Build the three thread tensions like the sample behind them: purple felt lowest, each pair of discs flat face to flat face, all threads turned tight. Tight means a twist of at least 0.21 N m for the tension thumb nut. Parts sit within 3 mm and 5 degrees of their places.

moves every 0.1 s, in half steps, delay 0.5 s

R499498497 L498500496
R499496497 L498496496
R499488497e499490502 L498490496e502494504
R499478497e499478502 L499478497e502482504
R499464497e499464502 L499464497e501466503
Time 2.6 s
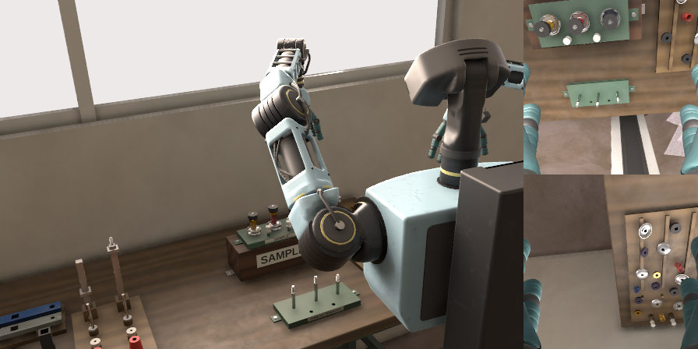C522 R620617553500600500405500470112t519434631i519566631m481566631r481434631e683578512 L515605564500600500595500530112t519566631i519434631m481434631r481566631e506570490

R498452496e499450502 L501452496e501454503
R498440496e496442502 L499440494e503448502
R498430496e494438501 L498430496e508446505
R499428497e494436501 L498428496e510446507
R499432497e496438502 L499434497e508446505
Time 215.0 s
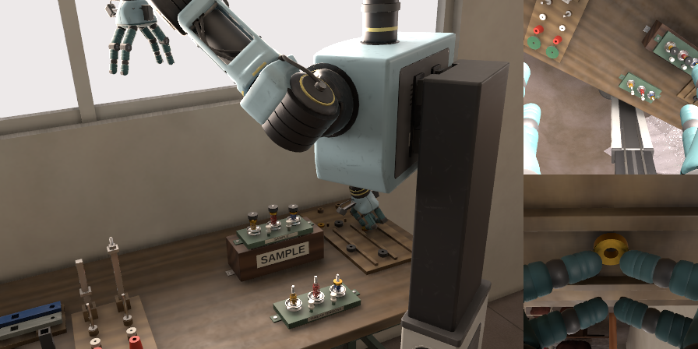C522 R576692597530595513460500592010t519487608i519513609m481509607r481491607e612584579 L431546528500600500559500580112t519566631i519434631m481434631r481566631e467511463

hold
hold
R497484493
R493470486
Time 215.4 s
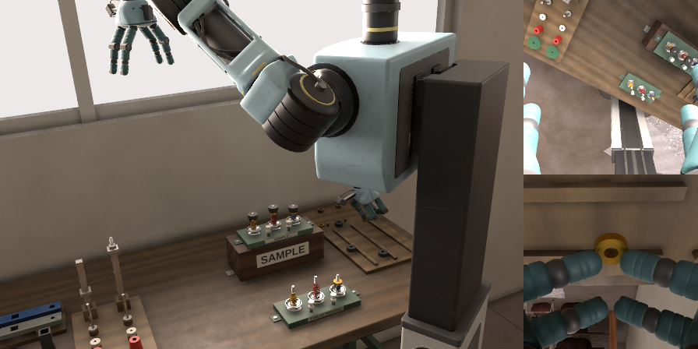C522 R576684596530595513460500592010t519487608i519513609m481510607r481490607e614579581 L431546528500600500559500580112t519566631i519434631m481434631r481566631e467511463

R481456464
R467450438500498500500
R453454412500494500500
R442460392499492502500i500496498m500499500r500501500
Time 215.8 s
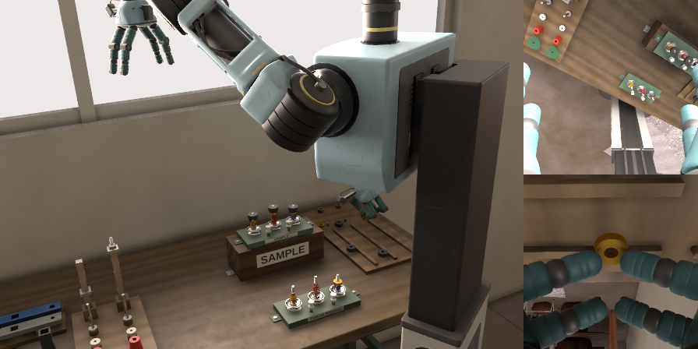C522 R576683596530595513460500592010t519487609i519513609m481510607r481489607e614578581 L431546528500600500559500580112t519566631i519434631m481434631r481566631e467511463

R435470381501490503500
R434478375499490504500t500503498i500495497m500498499r500502499
R432484374499488504500i500494496m500498499r500502499
R432488374498488503500t500502499i500496498m500499500r500500501
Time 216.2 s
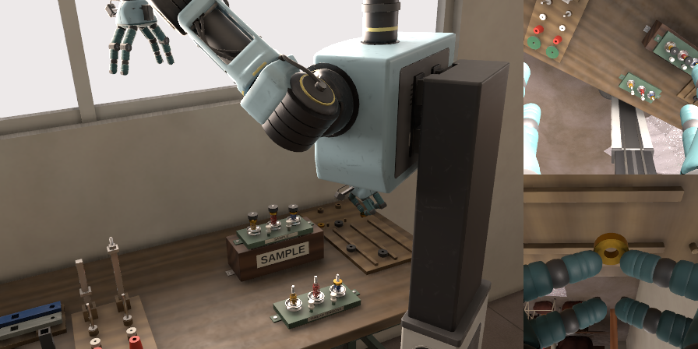C522 R573677591530595513460500592010t519487609i519513609m481511607r481489607e615576582 L431546528500600500559500580112t519566631i519434631m481434631r481566631e467511463

R430490373498488503500i500497498m500501501r500499501e447586468
R430490373499486504500e439586462
R430490373499486504500
R432490371499486504500
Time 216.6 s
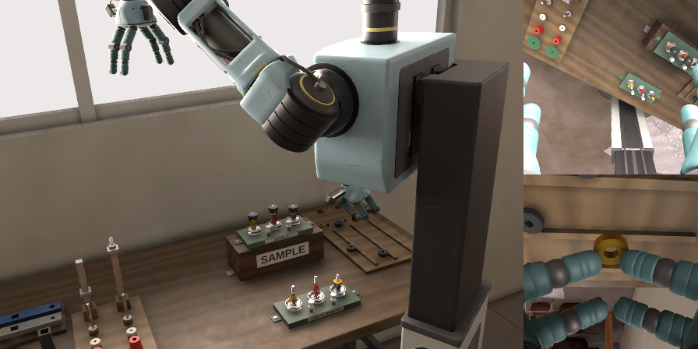C522 R563672573527595515455499589010t519487609i519513609m481509607r481490607e613581580 L431546528500600500559500580112t519566631i519434631m481434631r481566631e467511463

R432492371498488503500
R432492371498488503500
R430494373498488503500
R432496374498488503500
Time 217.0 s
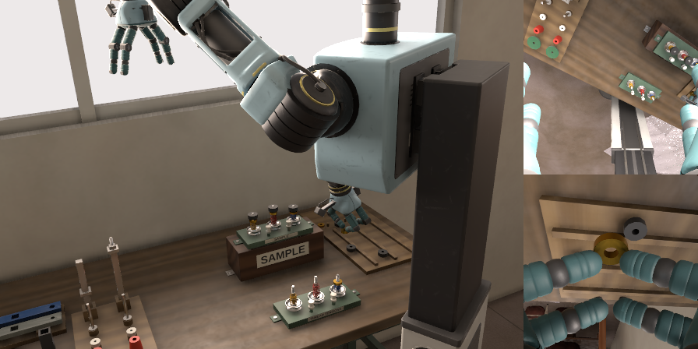C522 R552671554525596516449499586010t519487609i519513609m481510607r481490607e606594575 L431546528500600500559500580112t519566631i519434631m481434631r481566631e467511463

R435498381499490504500e412546426
R442502392499492504500
R455506415i500496497m500499499r500501499
R469510441499496502500i500495497
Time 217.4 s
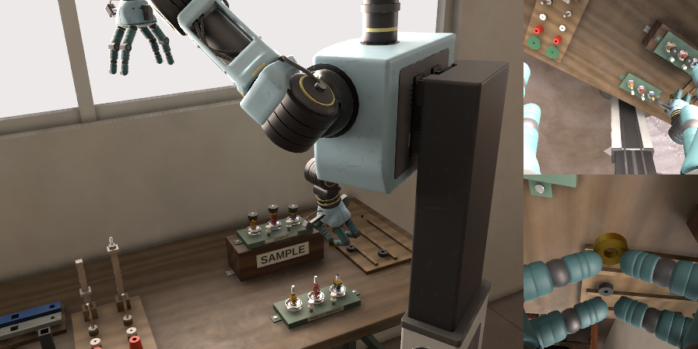C522 R541670534522596517443499582010t519487609i519513609m481510607r481490607e595607566 L431546528500600500559500580112t519566631i519434631m481434631r481566631e467511463

R484508466t500503498m500498498r500502498
Rm500499499r500501499
Rt500502499i500497498m500501501r500499501
hold
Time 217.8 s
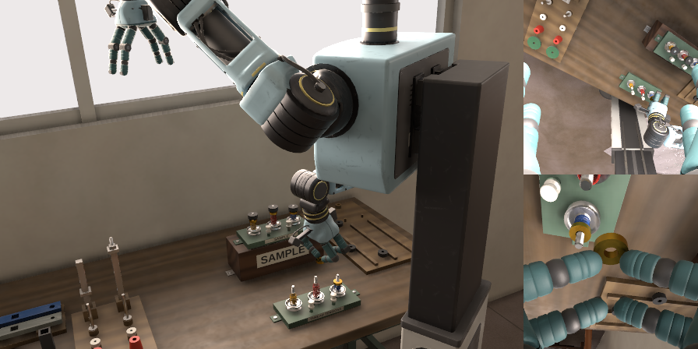C522 R531670516520596518439498579010t519487609i519513609m481510607r481490607e581615555 L431546527500600500559500580112t519566631i519434631m481434631r481566631e467511463

R501500498
hold
hold
R502510501
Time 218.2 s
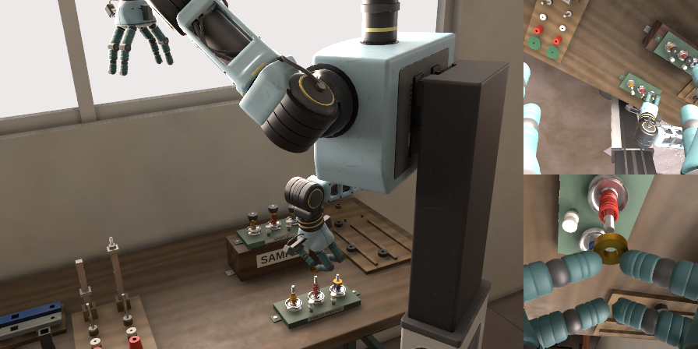C522 R528671511519597518438498578010t519487609i519513609m481509606r481491606e576617549 L431546527500600500559500580112t519566631i519434631m481434631r481566631e467511463

R502520501
R503526502
R503526499
R503528499
R501532498
R501532498
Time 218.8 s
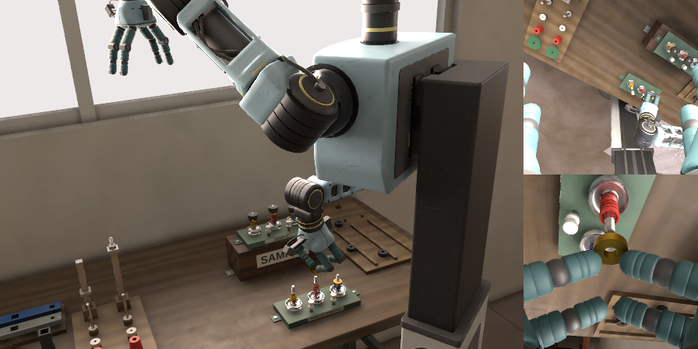C522 R528672511519597517438498578010t519487609i519513609m481510607r481490607e576617549 L431546527500600500559500580112t519566631i519434631m481434631r481566631e467511463

R501530498t500501499i500498499
R501520498i500499500
Rt500499500i500501500m500501500r500499500
Rt500496500i500503500m500504500r500496500
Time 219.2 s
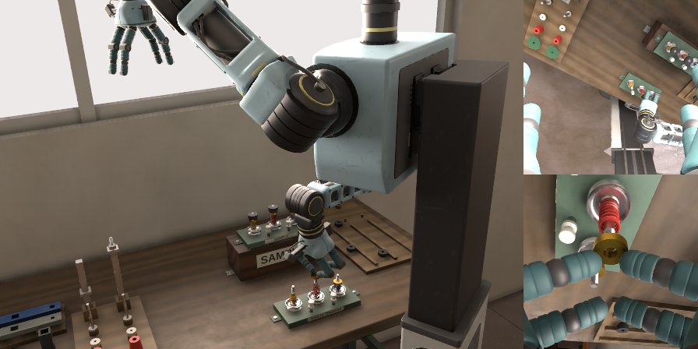C522 R528677511519597518438498578010t519487609i519513609m481510607r481490607e577618549 L431546527500600500559500580112t519566631i519434631m481434631r481566631e467511463

Rt500494500i500506500m500506500r500494500
Ri500504500m500507501r500493501
Ri500503500
hold
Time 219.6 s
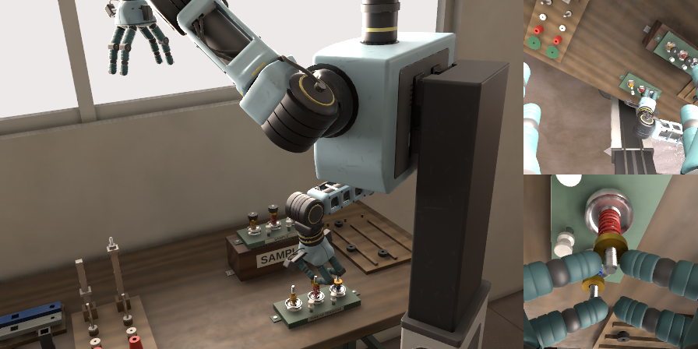C522 R528681511519597518438498578010t519487609i519513609m481510607r481490607e577618548 L431546527500600500559500580112t519566631i519434631m481434631r481566631e467511463

Rm500502501r500498501
hold
hold
hold
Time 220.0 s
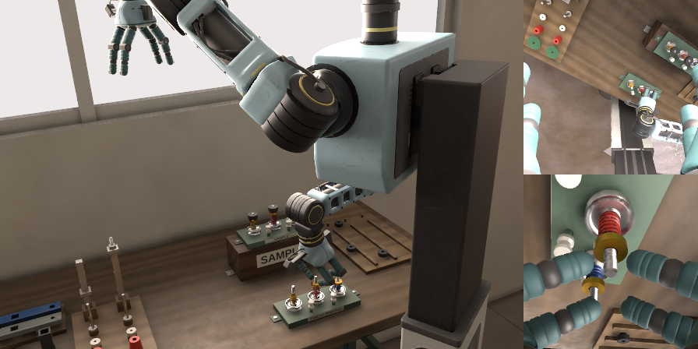C522 R528681511519597518438498578020t519482609i519518609m481516608r481484608e577618548 L431546527500600500559500580112t519566631i519434631m481434631r481566631e467511463

R503500499
hold
R502500501
R502500501
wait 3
R508488510
R513474523498496499500
R527458549498482499500
R540446574500466500500
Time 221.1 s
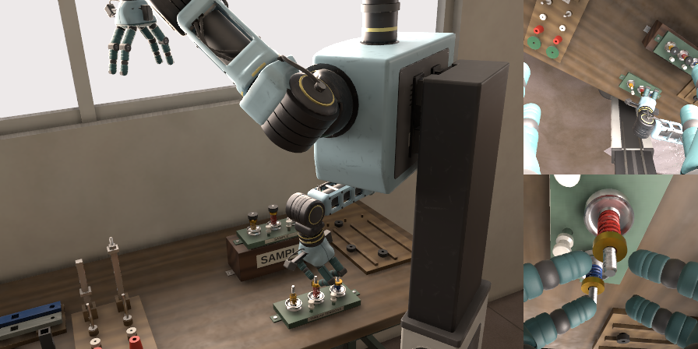C522 R528681511519597518438498578021t519481609i519518609m481518609r481482609e577618548 L431546527500600500559500580112t519566631i519434631m481434631r481566631e467511463

R549442600500446500500e550446602
R555442617500434500500e558426615
R555446627501422498500
R552452635501414498500
R547460639501408498500
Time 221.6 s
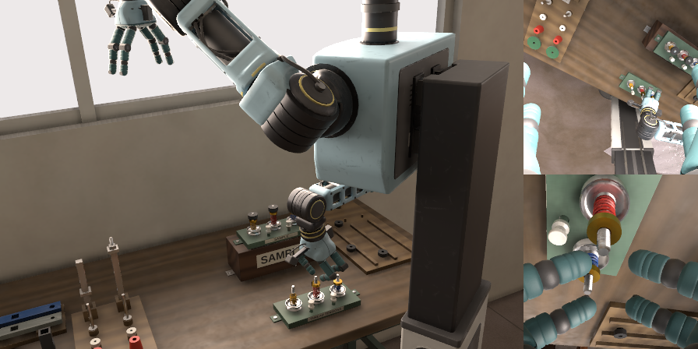C522 R529678514519597517436499577021t519481609i519518609m481518609r481482609e579617551 L431546527500600500559500580112t519566631i519434631m481434631r481566631e467511463

R541468642501406498500
R530478644501406498500
R521488646501406498500
R509500647501404498500
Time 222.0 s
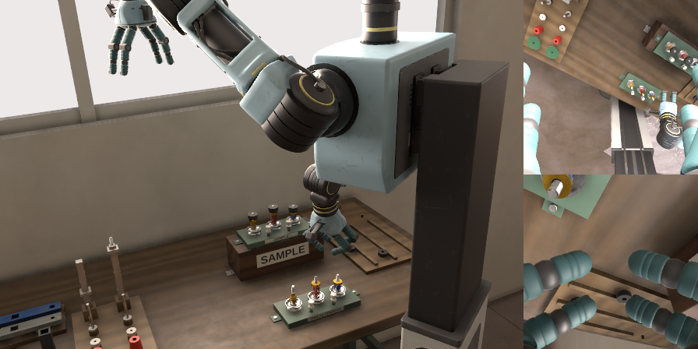C522 R537670531512597522415498553021t519481609i519518609m481518609r481482609e588607567 L431546528500600500559500580112t519566631i519434631m481434631r481566631e467511463

R500510649501404498500
R489520648501408498500
R481530648500410500500
R473540643502416501500
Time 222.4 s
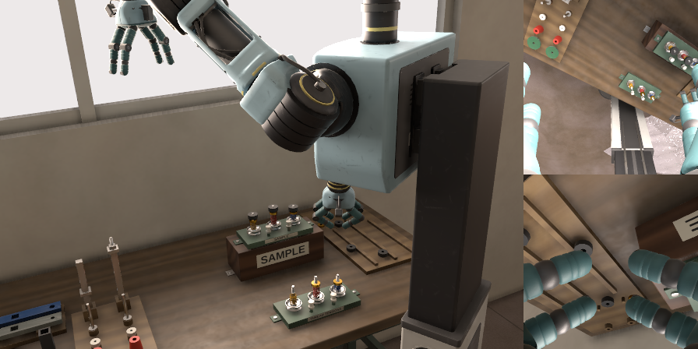C522 R543665553500597525400499506021t519481609i519518609m481518609r481482609e601588582 L431546528500600500559500580112t519566631i519434631m481434631r481566631e467511463

R468550637502420501500
R466560624502430501500
R466566607502442501500
R473562573502460501500
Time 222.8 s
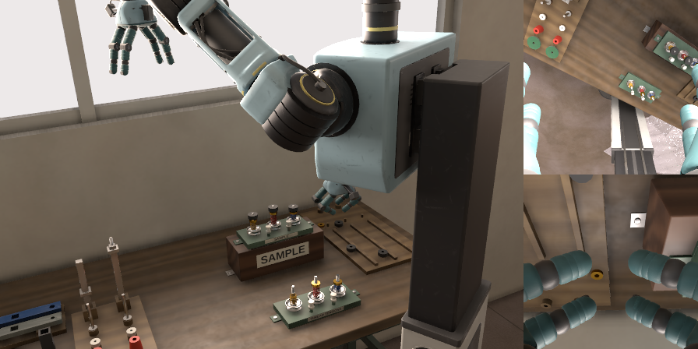C522 R543666576490597521410500457021t519481609i519518609m481518609r481482609e610572586 L431546528500600500559500580112t519566631i519434631m481434631r481566631e467511463

R481552543
R491534518
hold
hold
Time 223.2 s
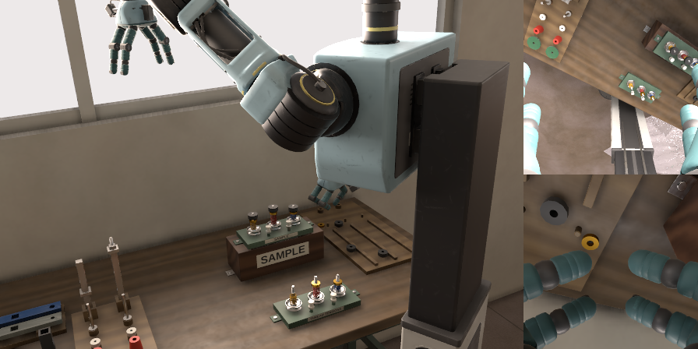C522 R539674597482597515436500423021t519481609i519518609m481518609r481482609e608572587 L431546528500600500559500580112t519566631i519434631m481434631r481566631e467511463

hold
hold
hold
hold
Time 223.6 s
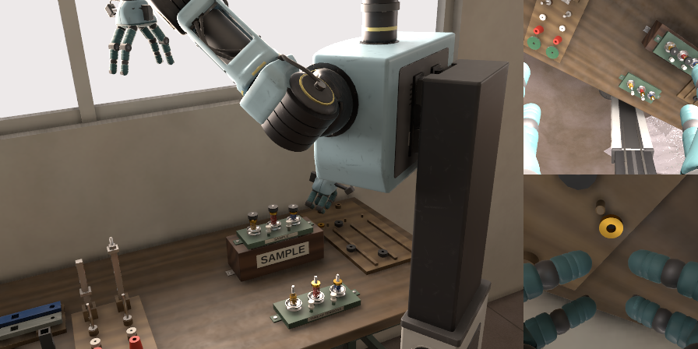C522 R535682607479597511450499413021t519481609i519518609m481518609r481482609e602577587 L431546528500600500559500580112t519566631i519434631m481434631r481566631e467511463

hold
R501498496
hold
R501498496
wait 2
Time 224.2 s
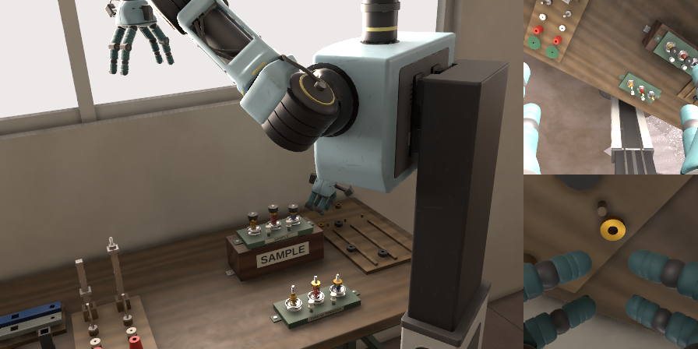C522 R535683608479597512451500413021t519481609i519518609m481518609r481482609e601578587 L431546528500600500559500580112t519566631i519434631m481434631r481566631e467511463

R494512498
R487528501500504500500
R485546505500506500500
R485556505500508500500
R491552503
R496542502e468526494
R498526499
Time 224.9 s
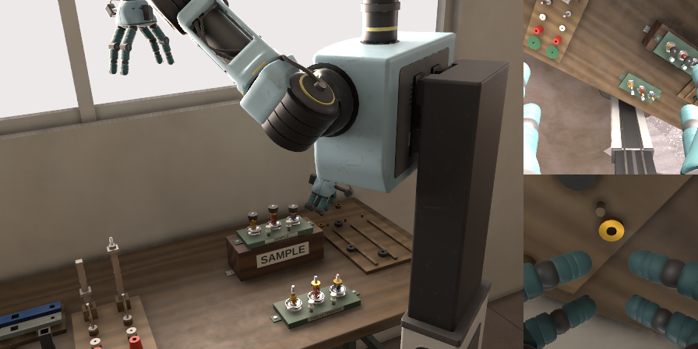C522 R535684607479597512451500413021t519481609i519518609m481518609r481482609e601578587 L431546528500600500559500580112t519566631i519434631m481434631r481566631e467511463

R500512500502498501500t500505500i500495500m500495500r500505500
hold
R499500497502496501500i500495500m500495500
R499498497501496498500t500505500i500495500m500495500r500505500
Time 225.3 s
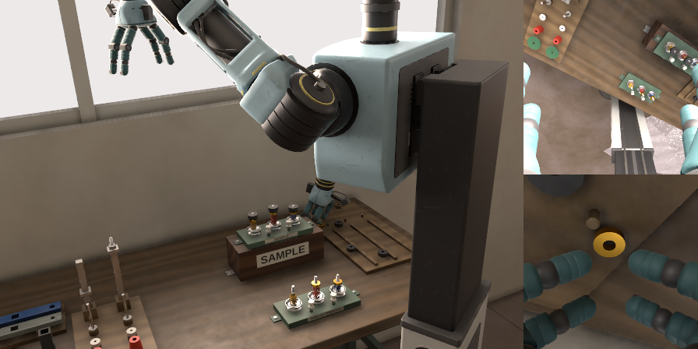C522 R533692608480597512448499415021t519481609i519518609m481518609r481482609e596584585 L431546528500600500559500580112t519566631i519434631m481434631r481566631e467511463

R501498496501496498500t500500501i500499500m500499500r500501500
R501498496500496500500t500501499i500497498m500498499r500502499
R501500496500496500500t500501498i500497497m500498497r500502497
R501490498t500504498i500494497m500495497r500505497
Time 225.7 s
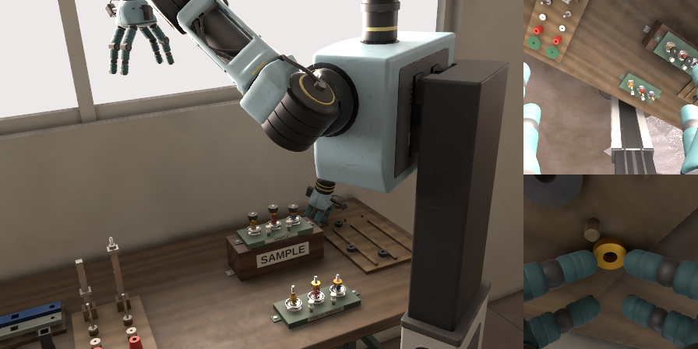C522 R532695609479597512448499414014t519485609i519515609m481515609r481485609e594586585 L431546528500600500559500580112t519566631i519434631m481434631r481566631e467511463

R501476498i500494497
R501456498
R499442497t500503499i500496498m500500501r500500501
R499442497t500502499i500497498m500502501r500498501
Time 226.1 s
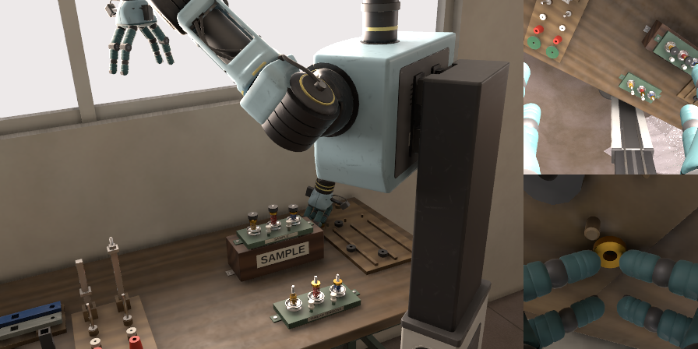C522 R532695608479597512450500413010t519486609i519513609m481512609r481488608e594586585 L431546528500600500559500580112t519566631i519434631m481434631r481566631e467511463

R499452497
R499468497t500503498i500496497m500501500r500499500
Rt500502499i500497498m500500501r500500501
Ri500496497m500499500r500501500
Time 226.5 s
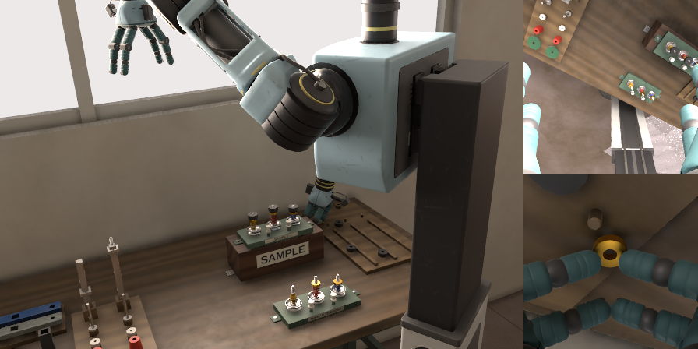C522 R532691609479597512451500413010t519487609i519513609m481508606r481492606e595584586 L431546528500600500559500580112t519566631i519434631m481434631r481566631e467511463

Rt500503498i500495497
Rm500498499r500502499
Rt500504497i500494496
R502496497i500493496m500497498r500503498
